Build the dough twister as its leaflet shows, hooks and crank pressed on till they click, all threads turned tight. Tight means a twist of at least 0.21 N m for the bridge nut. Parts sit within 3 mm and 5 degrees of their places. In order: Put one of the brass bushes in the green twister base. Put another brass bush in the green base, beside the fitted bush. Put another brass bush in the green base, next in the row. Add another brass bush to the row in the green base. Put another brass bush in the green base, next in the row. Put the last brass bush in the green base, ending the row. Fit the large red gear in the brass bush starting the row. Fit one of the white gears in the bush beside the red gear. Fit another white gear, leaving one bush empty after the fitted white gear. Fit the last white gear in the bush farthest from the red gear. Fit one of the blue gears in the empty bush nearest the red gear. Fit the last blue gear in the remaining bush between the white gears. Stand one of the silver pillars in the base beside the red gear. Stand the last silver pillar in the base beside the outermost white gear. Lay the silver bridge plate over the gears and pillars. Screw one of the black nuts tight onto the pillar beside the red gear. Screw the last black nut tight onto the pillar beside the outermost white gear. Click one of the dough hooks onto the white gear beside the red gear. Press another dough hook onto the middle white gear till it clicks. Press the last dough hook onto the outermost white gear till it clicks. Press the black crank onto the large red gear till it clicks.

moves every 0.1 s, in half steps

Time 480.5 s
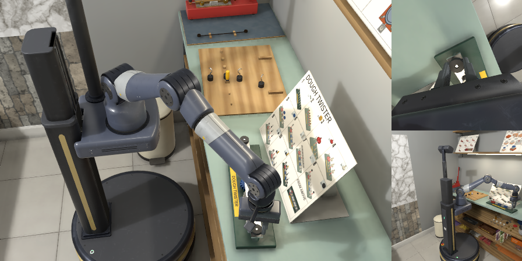C545 R544774419501600500403500525029e490687478

R501498502500606500500
R501498502500606500500
R501498502500606500500
R501498502499606498500
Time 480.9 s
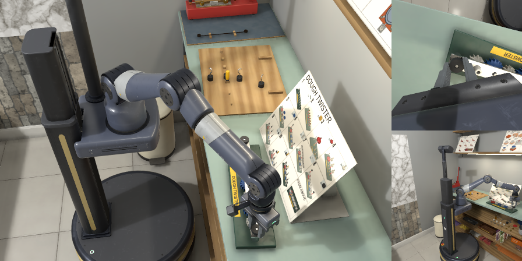C545 R544774419500600500449500586029e490687478

R501498502500606500500
R501498502500606500500
R501498502499606498500
R501498502499602498500
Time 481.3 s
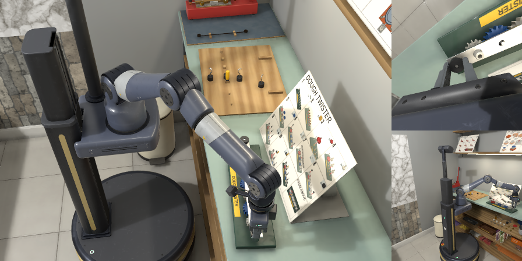C545 R544774418500600500525500597029e490687478

R501498502500570500500
R501498502500530500500
hold
hold
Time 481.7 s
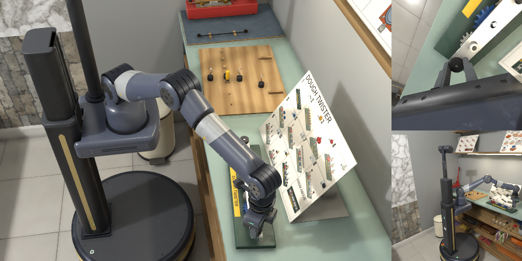C545 R544774418500600500553500585029e490687478

R499498503500504500511
hold
hold
hold
hold
